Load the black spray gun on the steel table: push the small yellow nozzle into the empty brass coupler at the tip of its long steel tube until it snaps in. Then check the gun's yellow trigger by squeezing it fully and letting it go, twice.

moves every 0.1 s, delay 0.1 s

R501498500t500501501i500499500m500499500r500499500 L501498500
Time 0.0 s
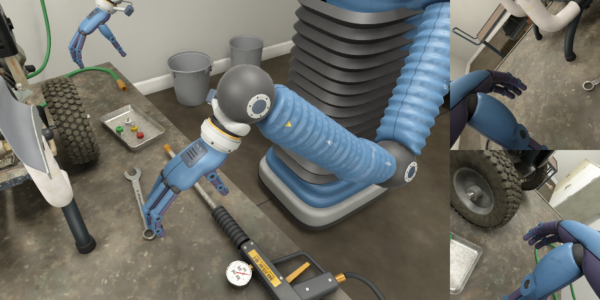C541 R397617494500600500414500448116t515473639i523611642m506611642r489611637e468590616 L482616344500600500586500552116t515527639i523389642m506389642r489388637e596633390

Rt501509503i500489501m500480500r500484501
Rt501507501i500489501m500479500r499479502
Rt501506501i500490500m501485502r498479501
Rt501510503i500492499m500480496r497479499
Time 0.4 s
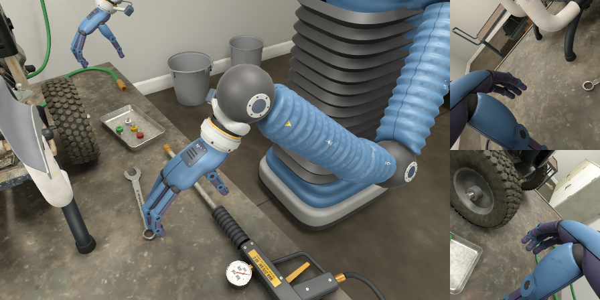C541 R397617494500600500414500448100t516481641i523600643m506592642r489593639e468590616 L482616344500600500586500552116t515527639i523389642m506389642r489388637e596633390

Rt501512505i500495499m499480496r498479497
Rt501512504m498480495r499480496
Rt502512503m499482493r501481494
Rt502513501m499482492r502482493
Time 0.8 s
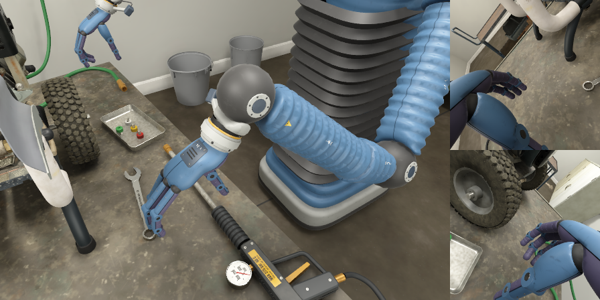C541 R397617495500600500414500448072t517494645i523594642m505568638r486566635e468590616 L482616344500600500586500552116t515527639i523389642m506389642r489388637e596633390

Rt502515500m500483490r502483492
Rt502520500m500484489r502484490
Rt503527500m501486488r502485489
Rt504530499m501487488r502486488
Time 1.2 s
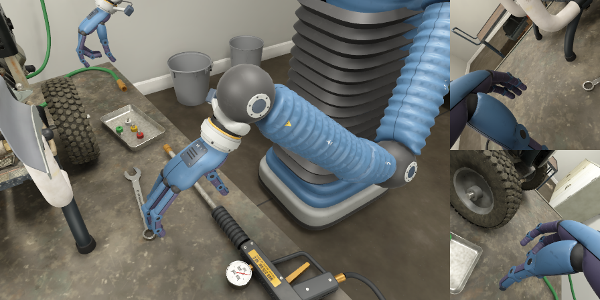C541 R397617495500600500414500448039t520515646i523594642m504544624r489543623e468590616 L482616344500600500586500552116t515527639i523389642m506389642r489388637e596633390

Rt504529497m501488487r502487488
Rt502520496m501490486r502489487
Rm500491486r501490486
R502496500t500504499m500492486r501491486 L501499500
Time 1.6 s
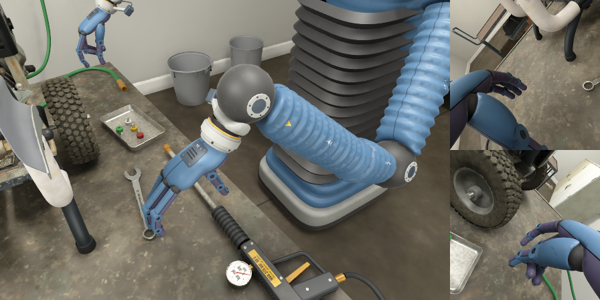C541 R397617495500600500414500448000t524549643i523594642m506527603r492524604e468590616 L482616344500600500586500552116t515527639i523389642m506389642r489388637e596633390

Rm499494485r501493485
Rm500495485r501494485
Rm500497486r501495485
Rm500500489r500498487
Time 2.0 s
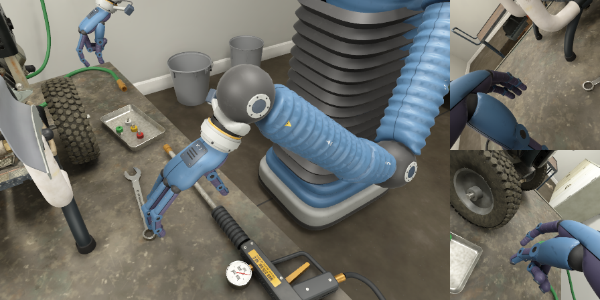C541 R397617495500600500414500448000t524551643i523594642m506520584r493515584e468590617 L482616344500600500586500552116t515527639i523389642m506389642r489388637e596633390

R502498499m500502492r500500491 L503499499t500499500i500502500m500501500r500501500
R505500497m500503494r500502493 L513502497500499500500t500496502i500505500m500505500r500505500
R510504495m500504495r500503495 L525507494500498500500t500493502i500508500m500508500r500508500
R515509493499501500500m500504495r500504495 L537512491500494500500t500491502i500509500m500510500r500510500
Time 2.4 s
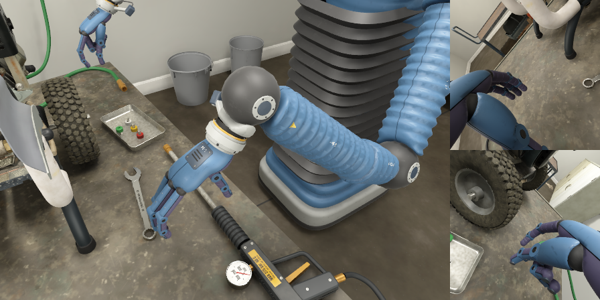C541 R398617494500600500414500448000t524551643i523594642m506523574r493516573e468590616 L486617343500600500585500552116t515524640i523393642m506393642r489392637e598634390

R519512491497502499500m500504496r499504496 L545515489500490500500t500489501i500510500m500510500r500510500
R522515490496504499500m500505496r499504496 L546515489500485500500t500491503i500510500m500510500r500510500
R522516489494505498500m500504497r499504496 L541514491500483500500t500489501i500510500m500511500r500510500
R521517490493506498500r500504496 L535513493500482500500t500493499i500505500m500505500r500505500
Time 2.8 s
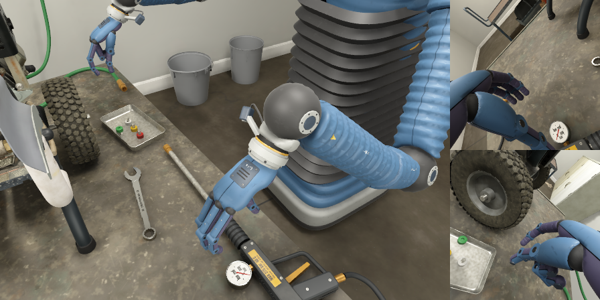C541 R406623490501600495412499452000t524551643i523594642m506529569r492522567e471595617 L504623339500600500575500566090t515511644i523406642m506406642r490405637e612640393

R519516491492507498500r500504496 L530512493500481500500i500505500m500505500r500505500
R517515492492507497500r500505496 L526511494500481500500t500499499
R515514493492507497500 L524510494500482499500t500492502i500507500m500505500r500502500
R514513494492506498500 L522510495500482499500t500503500i500501500m500501500
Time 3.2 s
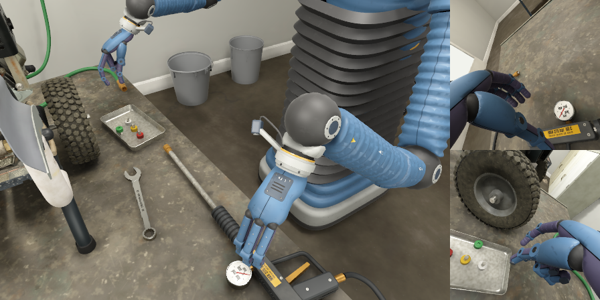C541 R415632485505598482407497462000t524551643i523594642m506530568r492529561e478603618 L517630336500600500551500586076t515505644i523414642m506413642r490412637e621646401

R513512494492506498500 L520509496500482499500t500503499i500499500m500499500
R511512495492507497500 L519509496500482500500t500502496i500497500
R511513495492507497500e512514501 L518509496500481500500t500497498
R510512495492507498500 L517509496500481499500
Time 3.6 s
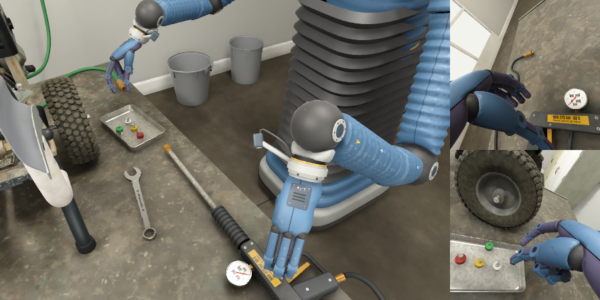C541 R419637483506596471404497471000t524551643i523594642m506530568r492529561e482608618 L525633334499600500530500596080t515507642i523413642m506413642r490412637e622649405

R510513494492507498500 L516509497500482499500t500496501i500503500m500502500
R511514494492507497500 L516509496500482500500t500485504i499510499m500505499
R511515494492507497500 L516510496500482500500t500499500i500499500m500499500
R509515494493506498500 L515510497500482499500t500504498
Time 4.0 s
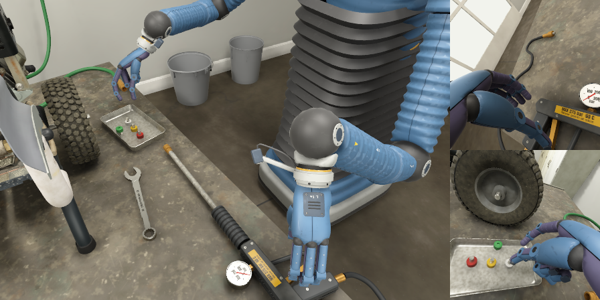C541 R423643480507591460402499481000t524551643i523594642m506530568r492529561e488615619 L531638333499600501502499600065t515497644i522419642m506416642r490412637e621651411

R509517494493506498500 L514511497499482499500
R507518494495505499500 L513512497499482500500t500503499
R506517494496503499500 L513514497500482500500
R505514494 L513515497500485499500
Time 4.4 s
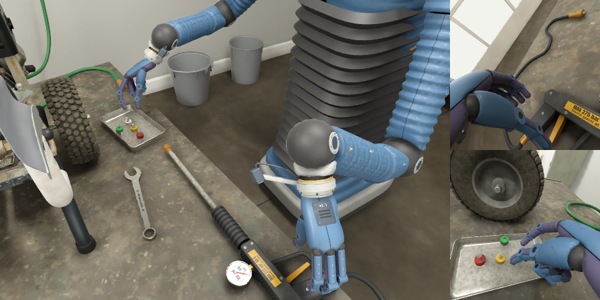C541 R426651477506587451401500489000t524551643i523594642m506530568r492529561e496622618 L537643332499600500476500597076t515504642i523413642m506412642r490412637e619653416

R503511495 L511518498500488499500e501502508
R502509496 L508518498500493500500e504502506
R502506498 L505514499
R501502499 L503509500
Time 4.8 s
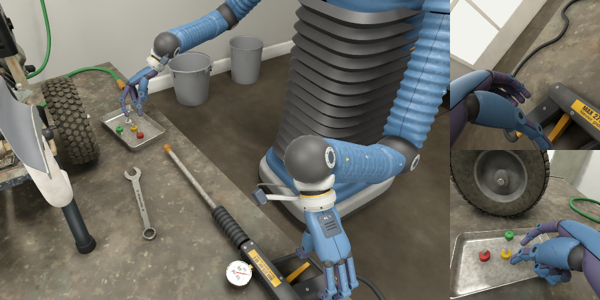C541 R427656475506586450401500489000t524551643i523594642m506530568r492529561e498625616 L541651331500600500461500592077t515504642i523412642m506412642r490412637e619654420

hold
hold
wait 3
L501497499
hold
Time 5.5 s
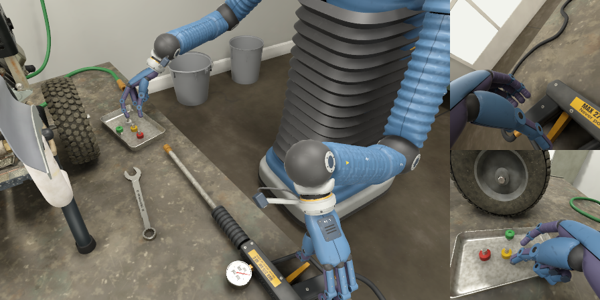C541 R427657475506586450401500489000t524551643i523594642m506530568r492529561e499626616 L541652331500600500462500592077t515504642i523412642m506412642r490412637e620654421

R501498500
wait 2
R500501497
R500505493e499503492
R500509490e500505489
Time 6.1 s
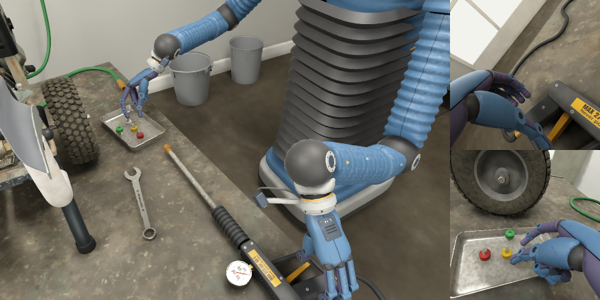C541 R427657474506586450401500489000t524551643i523594642m506530568r492529561e499626615 L541652331500600500462500592077t515504642i523412642m506412642r490412637e620654421

R500511489e501507487
R501511490e502507488
R501509492e502506490
R501507494e501505492
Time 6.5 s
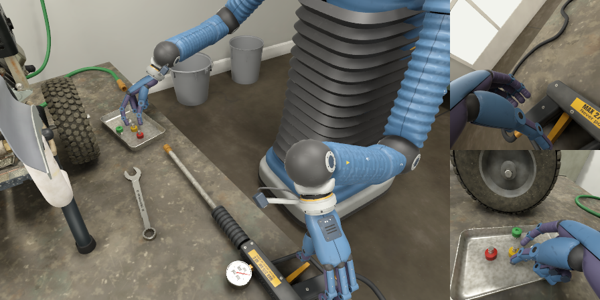C541 R427663469506587450401500489000t524551643i523594642m506530568r492529561e499629610 L541652331500600500462500592077t515504642i523412642m506412642r490412637e620654421

R501505495e501504493
R501502497e501503495
Re500501497
hold
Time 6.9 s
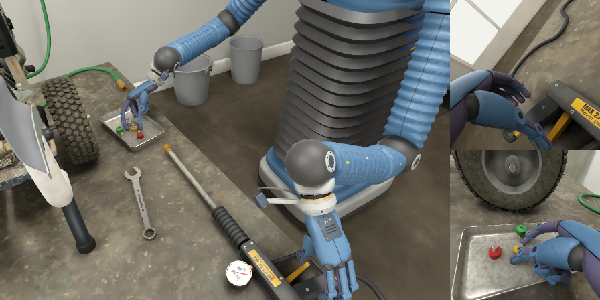C541 R427665468506586450401500489000t524551643i523594642m506530568r492529561e500630609 L541652331500600500462500592077t515504642i523412642m506412642r490412637e620654421

Ri500499501
Ri500491501
Ri501489500
hold
hold
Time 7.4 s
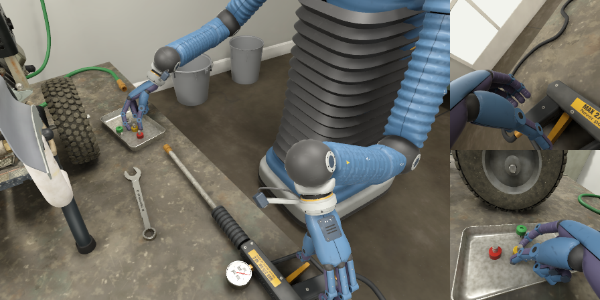C541 R427665468505586450401500489000t524550643i524587642m506530568r492529561e500630609 L541652331500600500462500592077t515504642i523412642m506412642r490412637e620654421

hold
Ri499497500
Rt500501500
Rt500502499
Rt501504499
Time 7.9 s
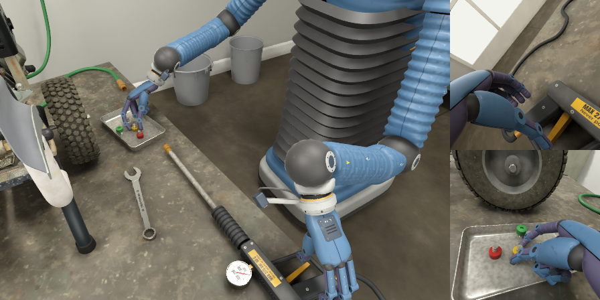C541 R427665468506586450401500489000t524550643i524586642m506530568r492529561e500630609 L541652331500600500462500592077t515504642i523412642m506412642r490412637e620654421

Rt501506499
Rt501505499
Rt500505499
Rt500505498
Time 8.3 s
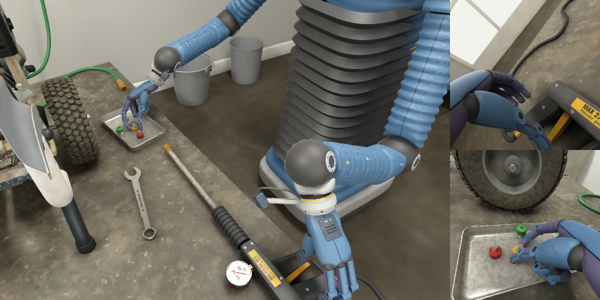C541 R427665468506586450401500489000t525552643i524586642m506530568r492529561e500630609 L541652331500600500462500592077t515504642i523412642m506412642r490412637e620654421

R501497500t500506498
R503485500 L501499501
R505472499502500501500t500503500 L501500501
R510467494508498503500t500499501 L501501501
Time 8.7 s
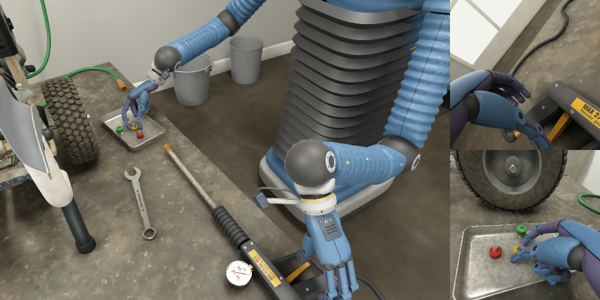C541 R428661468505587450401500489000t525554642i524587642m506530568r492529561e499629609 L541652331500600500462500592077t515504642i523412642m506412642r490412637e620654421

R515472489514496504500t500496501 L502502501
R516480486517495505500e476490477 L502503501
R515487487518494505500i500497500 L501503501
R513491488518494505500i500496500 L501503501
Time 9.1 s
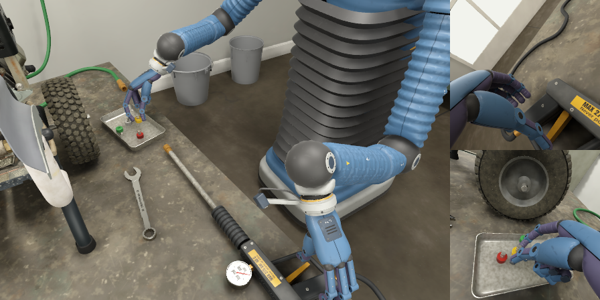C541 R433652464502595469402496483000t525550643i523584642m506530568r492529561e490625601 L542654331500600500462500592077t515504642i523412642m506412642r490412637e621655422

R512493488518495505500t500502500i500494500 L501503501
R512494488518495505500i500493500 L501503501500499500500
R512496489518494505500t500504499i500494499 L501503501
R511497489518494505500t501506499 L501503501
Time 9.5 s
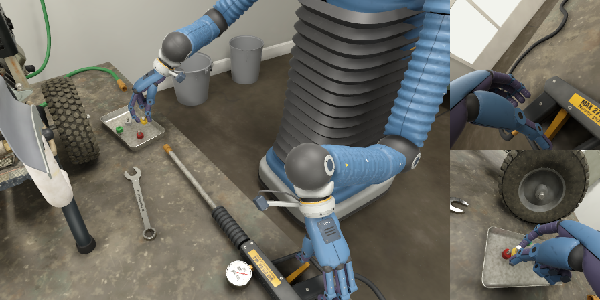C541 R437650461496600491403494476000t524548643i524581643m506530568r492529561e485623592 L542655331500600500461500592077t515504642i523412642m506412642r490412637e621655423

R511497489518495505500t501509498 L501502501
R511498488518495505500t501511497e486491469 L501502501
R511499489518495505500 L501502501
R510499490518495505500 L501502501
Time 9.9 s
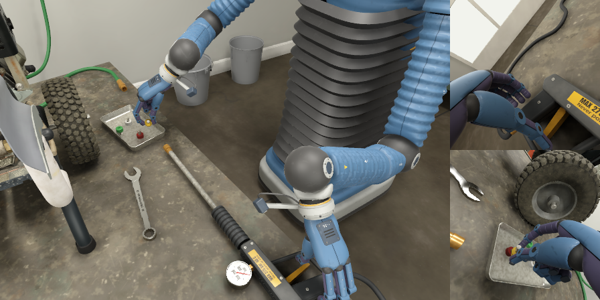C541 R441650458488598517406495466000t525550643i524582642m506530568r492529561e479620579 L542657332500600500461500592077t515504642i523412642m506412642r490412637e621655424

R510501490518494505500 L501502501
R510501490517494505500 L500501500
R510502490517495505500 L500501500
R510503490518495505500 L500501501
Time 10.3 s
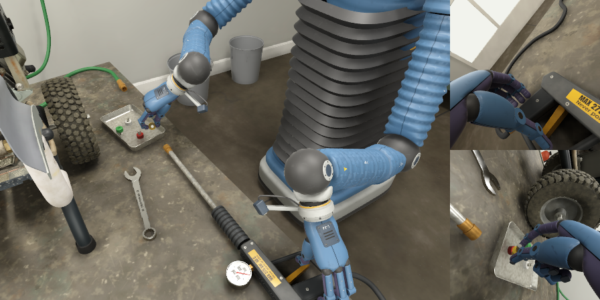C541 R445651454477587543410498457000t525551642i524584642m506530568r492529561e475617564 L542659332500600500461500592077t515504642i523412642m506412642r490412637e622656425

R510504491518495505500e493491471 L501501501
R510504491517495505500
R509506491517495505500 L500500500
R509507491517494505500 L500500500
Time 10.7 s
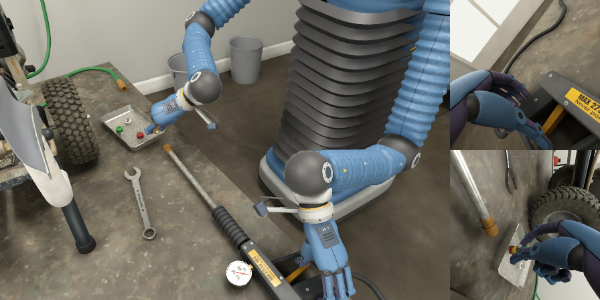C541 R448652452468573560413502451000t525551642i524584642m506530568r492529561e473614555 L542660332500600500461500592077t515504642i523412642m506412642r490412637e622656425

R509509492517495505500 L500500501
R509513492514496504500
R509516493511497503500e511508482 L500499501
R505516496506498501500e512511490 L501499501
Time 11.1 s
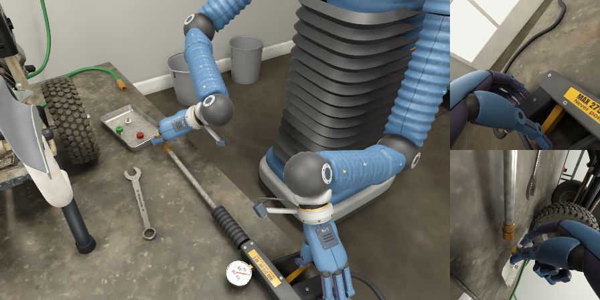C541 R452656448458552574416509446000t525551642i524584642m506530568r492529561e475613542 L542661332500600500461500592077t515504642i523412642m506412642r490412637e622656425

R503514498 L501499501
R501508500
hold
Rt499500501
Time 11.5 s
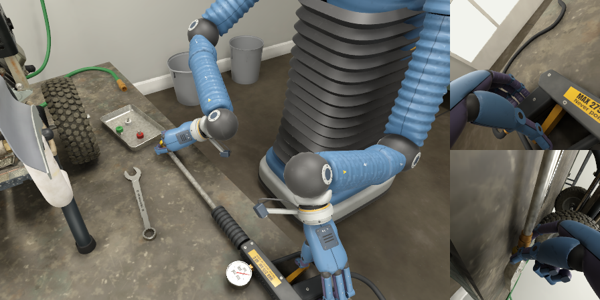C541 R453662447457549575417511445000t525551642i524584642m506530568r492529561e477616541 L542661332500600500461500592077t515504642i523412642m506412642r490412637e622656425

hold
Rt500500501
Rt500503500
Rt501507499
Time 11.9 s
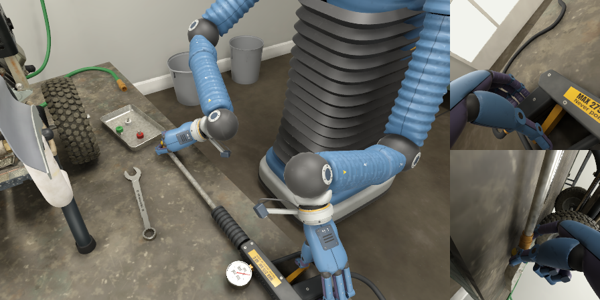C541 R453662447457550575417511445000t524547644i524581642m506530568r492529561e477616541 L542661332500600500461500592077t515504642i523412642m506412642r490412637e622656425

R499499502t501510497 L499498502
hold
Rt500503499
Rt500504499
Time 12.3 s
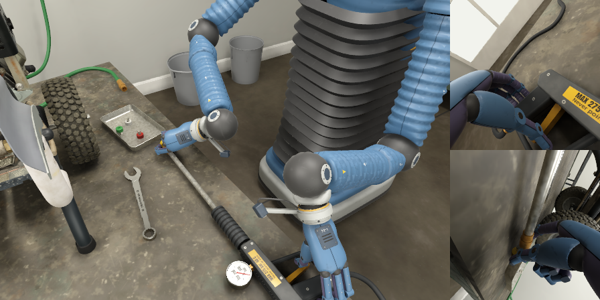C541 R453662447457550575417511445000t525549643i524582642m506530568r492529561e477616541 L542661332500600500461500592077t515504642i523412642m506412642r490412637e622656426

Rt500505498
Rt501507497i500512500m499500506
Rt501510497i499512500m498500506
Rt501508498i499512500m499500507
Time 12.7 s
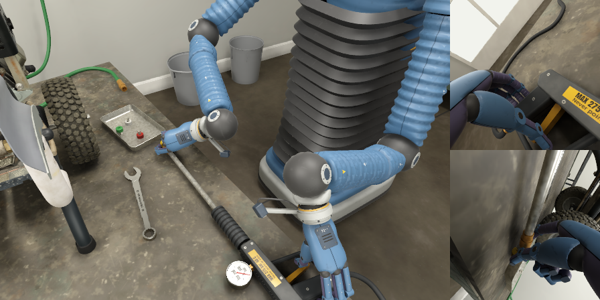C541 R453662447457550575417511445000t525550642i524585642m505530569r492529561e477616541 L542661332500600500461500592077t515504642i523412642m506412642r490412637e622656426

Rt500499501i500506500m500501507
Rt500495502i501499500m500501507
Rt499494502i501496500m500501507
Ri500497500m500502507
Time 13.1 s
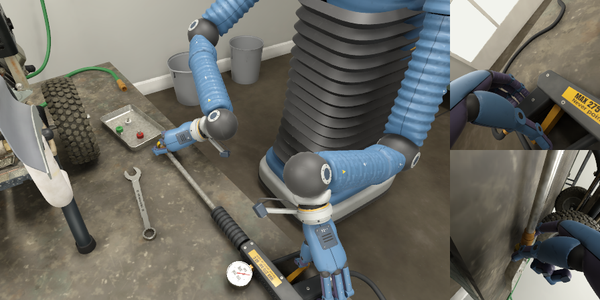C541 R453662447457550575417511445000t525554642i524596642m504531579r492529561e477616541 L542661332500600500461500592077t515504642i523412642m506412642r490412637e622656426

Ri499499500m500502507
Rm500502507
Rm500503507
Rm500503507
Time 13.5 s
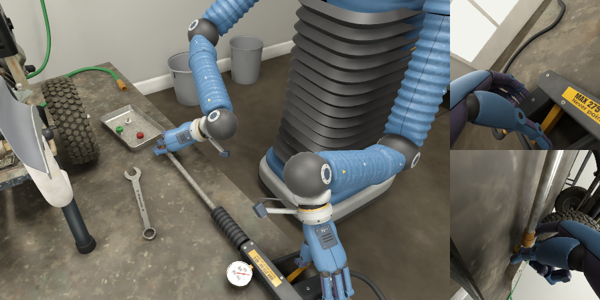C541 R453662447457550575417511445000t524551642i523593642m504533588r492529561e477616541 L542661332500600500461500592077t515504642i523412642m506412642r490412637e622656426

Rm500503507
Rm500504507
Rm500504507
Rm501504507
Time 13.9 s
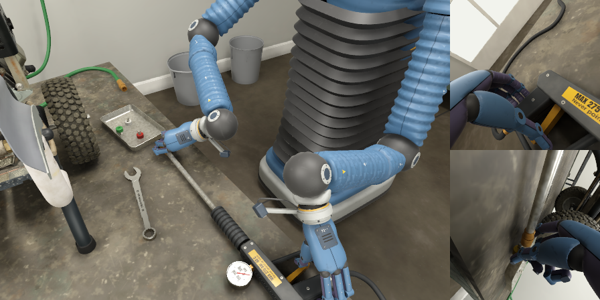C541 R453662447457550575417511445000t524551642i523593642m504537598r492529561e477616541 L542661332500600500461500592077t515504642i523412642m506412642r490412637e622656426

R500497503496500498500m501505507
R500495505492500496500m500505507
R499495507488501494500m499506507
R498495507484501492500m499506506
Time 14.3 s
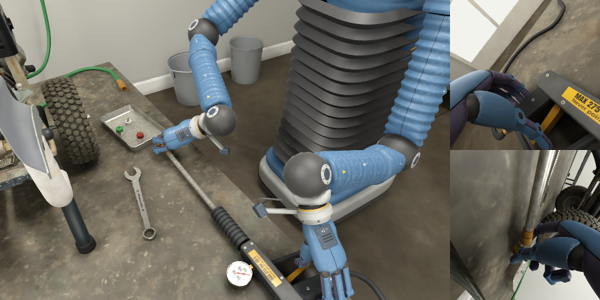C541 R453661448459557571417510444003t524551642i523593642m505544609r492529561e477617547 L542661332500600500461500592077t515504642i523412642m506412642r490412637e622656426

R498496507483501491500m499506506
R498496506483501491500m500507506
R498497506483501491500m500507506e503506527
R498497505483501491500m501505505e503505528
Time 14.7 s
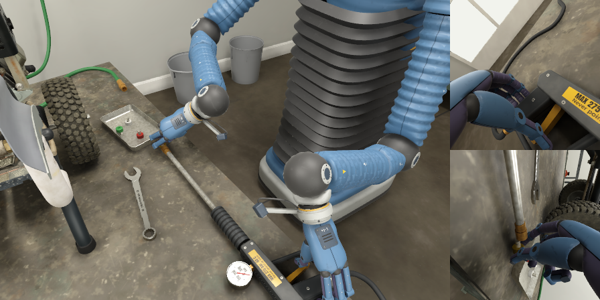C541 R453661450468575557418508444006t524551642i523593642m504552616r492529561e478620556 L542661332500600500461500592077t515504642i523412642m506412642r490412637e622656426

R498497505483501491500m501503504
R498498505483501491500m501502504
R498499506483501492500m501502504
R498500506483501492500m500501503
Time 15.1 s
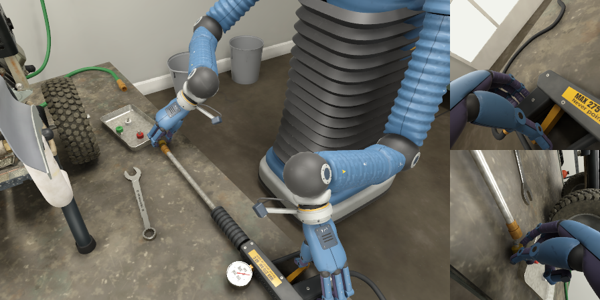C541 R452662450480591537418505443009t524551642i523593642m505557622r492529561e480622568 L542661332500600500461500592077t515504642i523412642m506412642r490412637e622656426

R498500505483500491500m500501503
R498500504484500491500m500502503e508504527
R499500503485501492500m500502503e507503524
R499501504487501493500m500502503
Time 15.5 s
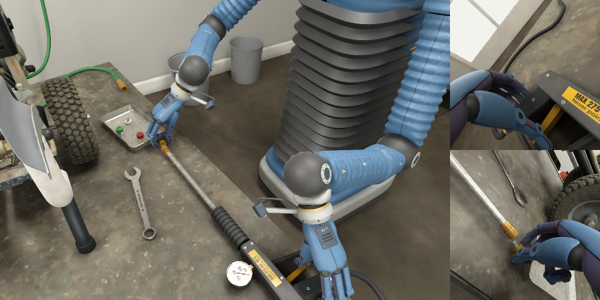C541 R452663451493599514418502443010t524551642i523593642m505559627r492529561e484625580 L542661332500600500461500592077t515504642i523412642m506412642r490412637e622656426

R500501502490501495500m500502503
R500501501493501496500m500502503
R501500500496500498500m500502503
Rm500502503
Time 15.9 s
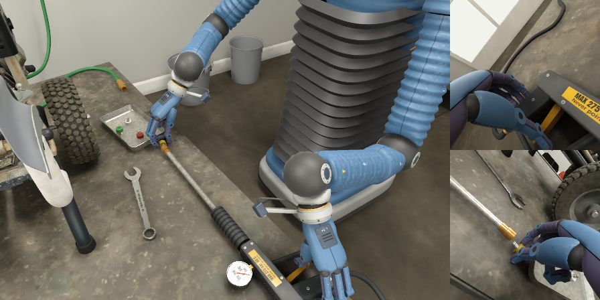C541 R452664451501600499417500444011t524551642i523593642m506562631r492529561e487626587 L542661332500600500461500592077t515504642i523412642m506412642r490412637e622656426

R501498500499500500500m500502503
Rm500502503
Rm500502503
R501499500501502501500m500502503
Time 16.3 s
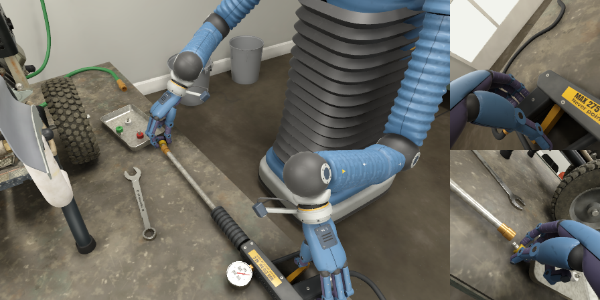C541 R452664451502600497417500444013t524551642i523593642m506565635r492529561e487626588 L542661332500600500461500592077t515504642i523412642m506412642r490412637e622656426

R502499499502505501500m500502503
R502499498503507502500m500502503
R502499497504509502500m500503503
R501498497504509502500m500503503
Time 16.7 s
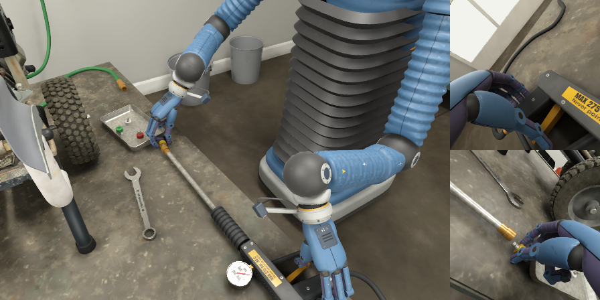C541 R453664450500600500413500451015t524551642i523593642m506568640r492529561e488629583 L542661332500600500461500592077t515504642i523412642m506412642r490412637e622656426

R501498498503507502500
hold
hold
hold
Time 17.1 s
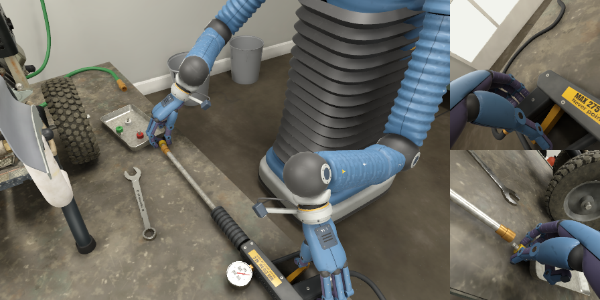C541 R453664450498600503409500458016t524551642i523593642m506571642r492529561e489630580 L542661332500600500461500592077t515504642i523412642m506412642r490412637e622656426

R501498500500501500500
Ri500493500m500494500
R500499500500500500500i500488500m501493500
Ri500489500m500493500
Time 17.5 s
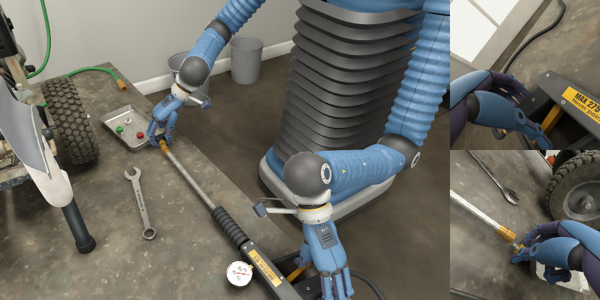C541 R453664450498600503409500459012t524551642i523588642m506567642r492529561e489630580 L542661332500600500461500592077t515504642i523412642m506412642r490412637e622656426

Ri500489500m500494500
Ri500489499
Rt501504500i500488499
Rt501506499i499488498
